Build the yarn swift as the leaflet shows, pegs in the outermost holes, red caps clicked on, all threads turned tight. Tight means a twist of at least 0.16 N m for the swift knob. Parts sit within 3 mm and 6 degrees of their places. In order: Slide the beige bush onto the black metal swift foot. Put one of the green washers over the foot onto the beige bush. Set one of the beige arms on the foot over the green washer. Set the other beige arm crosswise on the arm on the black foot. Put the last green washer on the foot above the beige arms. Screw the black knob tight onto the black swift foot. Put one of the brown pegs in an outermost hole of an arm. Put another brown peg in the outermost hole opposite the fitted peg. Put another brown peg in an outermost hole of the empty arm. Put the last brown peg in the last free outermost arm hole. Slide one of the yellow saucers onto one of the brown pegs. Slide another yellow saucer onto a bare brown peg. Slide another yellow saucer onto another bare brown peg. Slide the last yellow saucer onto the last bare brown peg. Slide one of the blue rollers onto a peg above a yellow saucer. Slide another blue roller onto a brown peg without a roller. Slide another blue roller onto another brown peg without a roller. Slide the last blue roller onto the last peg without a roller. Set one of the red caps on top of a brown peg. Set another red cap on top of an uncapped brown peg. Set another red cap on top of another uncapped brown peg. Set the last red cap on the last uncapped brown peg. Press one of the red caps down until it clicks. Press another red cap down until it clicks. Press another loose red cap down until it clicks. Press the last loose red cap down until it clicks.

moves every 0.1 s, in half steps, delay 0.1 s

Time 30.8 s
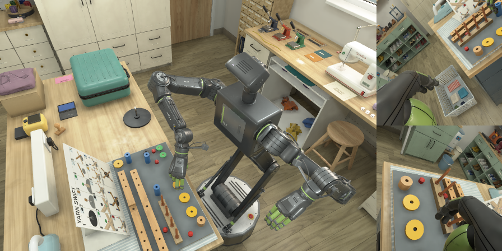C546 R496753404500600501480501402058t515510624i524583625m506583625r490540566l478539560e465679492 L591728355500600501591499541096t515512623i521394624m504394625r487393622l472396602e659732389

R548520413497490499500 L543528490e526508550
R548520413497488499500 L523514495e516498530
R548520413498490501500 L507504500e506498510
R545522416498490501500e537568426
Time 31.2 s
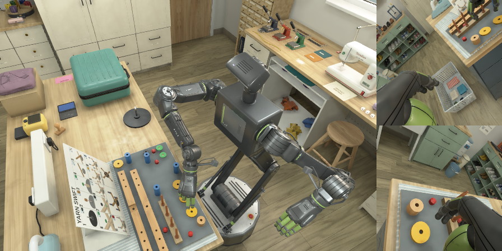C546 R506758384500600501488501401058t515510624i524583625m506583625r490540566l478539560e474685473 L597733354501600500592499540096t515512623i521394624m504394625r487393622l472396602e662733396

R540524427500490500500e528594441
R526524447500494500500e525582457
R517524466498496501500e522560470
R510516485e512538486
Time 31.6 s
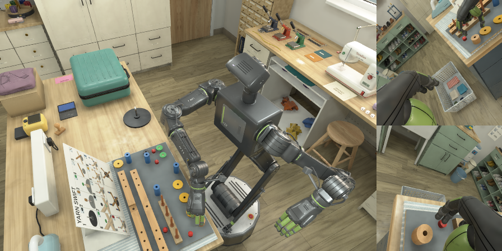C546 R514764371500600501494501400058t515510624i524583625m506583625r490540566l478539560e480702463 L597733353501600500592499540096t515512623i521394624m504394625r487393622l472396602e662733396

Re506512494
R499498503
hold
hold
hold
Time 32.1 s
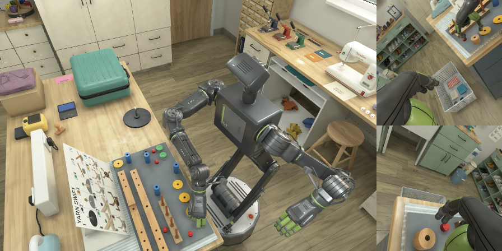C546 R514765370500600500494500400058t515510624i524583625m506583625r490540566l478539560e480704463 L597733354501600500592499540096t515512623i521394624m504394625r487393622l472396602e662733396

R498498504 L502496503
hold
R499498505 L500496504
hold
hold
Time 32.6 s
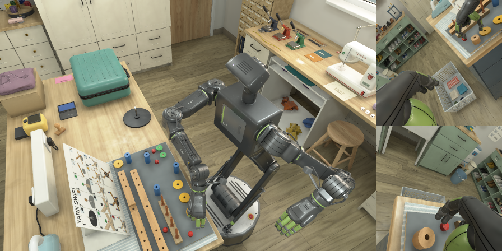C546 R514765370500600500494500400058t515510624i524583625m506583625r490540566l478539560e480704463 L597732354501600500592499540096t515512623i521394624m504394625r487393622l472396602e662733396

hold
R502514499e502524496
R502530499e506546494
R503540501500502500500e507556496
R501542502e508554498
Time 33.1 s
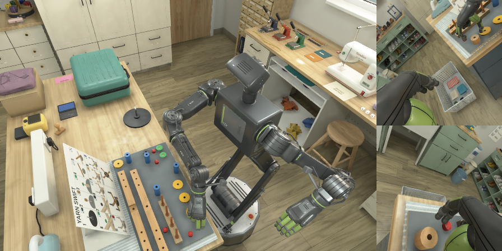C546 R514768370500600500494500400058t515510624i524583625m506583625r490540566l478539560e480709463 L597732354501600500592499540096t515512623i521394624m504394625r487393622l472396602e662733396

R499536503e508546498
R499524503e505532501
R500512504
hold
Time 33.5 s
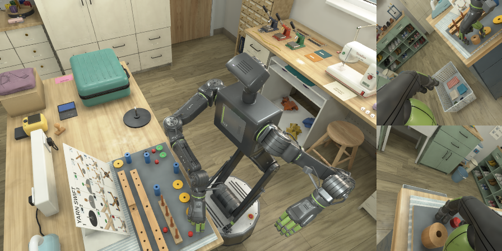C546 R514776370500600500493500400058t515510624i524583625m506583625r490540566l478539560e481718463 L597732354501600500592499540096t515512623i521394624m504394625r487393622l472396602e662733396

hold
hold
R503500505t500506500i500494500m500494500
R505500509t500512500i500488500m500488500e503514501
R504500507t500512500i500488500m500488500
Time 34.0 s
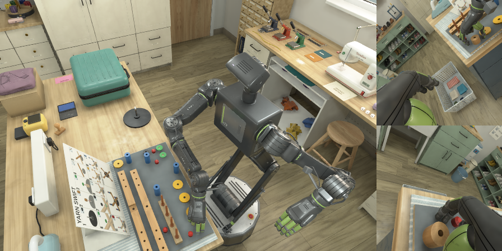C546 R514776370500600500493500400056t515511624i524582625m506583625r490540566l478539560e481719463 L597732354501600500592499540096t515512623i521394624m504394625r487393622l472396602e662733396

Rt500511500i500488500m500488500
Rt500510500i500487500m500488500
Rt500507500i500494500m500495500
Rt500503499i499498499m500500499r500500499
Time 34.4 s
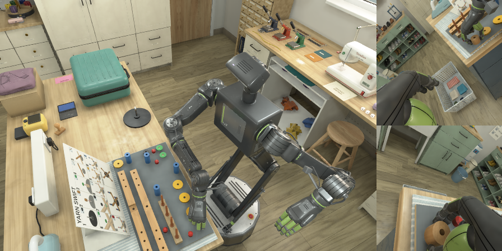C546 R515776370500600500493500400031t515523625i524569626m506568626r490540566l478539560e481720464 L597732354501600500592499540096t515512623i521394624m504394625r487393622l472396602e662733396

R500500504t501510497i499498498m500498498r500500497l501501498
R499486505t501515496i499495498m500495498e500502500
R496468509i499493498r500500497l501500497e494500506
R486452527500504500500t501514496i499491498m500492497r500500497l500500497e478482518
